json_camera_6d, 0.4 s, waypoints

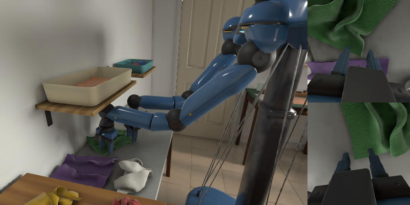R -128 199 1016, -12 92 39, -60 -37 71, 44. L -242 237 905, -13 89 44, 91 28 -30, 41. Base. Camera 577, 2 -94 -35
{"right": {"position": [-0.128, 0.199, 1.016], "rotation": [-0.790, 0.151, -0.594, -0.602, -0.373, 0.706], "gripper": 0.044}, "left": {"position": [-0.242, 0.237, 0.905], "rotation": [0.391, -0.366, 0.845, 0.912, 0.281, -0.300], "gripper": 0.041}, "base": [0.000, 0.000, 0.000]}

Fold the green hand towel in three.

{"right": {"position": [-0.129, 0.214, 1.022], "rotation": [-0.791, 0.161, -0.590, -0.605, -0.352, 0.714], "gripper": 0.044}, "left": {"position": [-0.245, 0.253, 0.912], "rotation": [0.387, -0.348, 0.854, 0.919, 0.214, -0.330], "gripper": 0.041}, "base": [0.000, 0.000, 0.000]}
